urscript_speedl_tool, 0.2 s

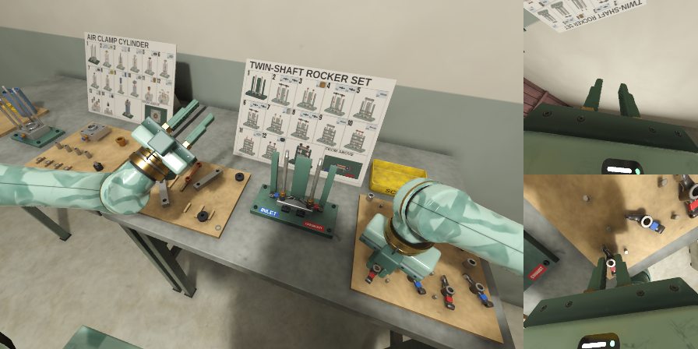R 242 477 188, 1 100 0, 70 -1 -72, 16. L -121 245 402, 63 -37 68, -75 -51 43, 30. Base. Camera 522, 0 72 69, 100 0 0

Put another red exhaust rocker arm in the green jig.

speedl(in_tool([0.009, -0.027, -0.169, 0.17, -0.05, 0.29]), a=5) # right
rq_move(233) # right
speedl(in_tool([0.000, 0.000, 0.000, 0.00, 0.00, 0.00]), a=5) # left
rq_move(186) # left
set_base([0.000, 0.000, 0.00])
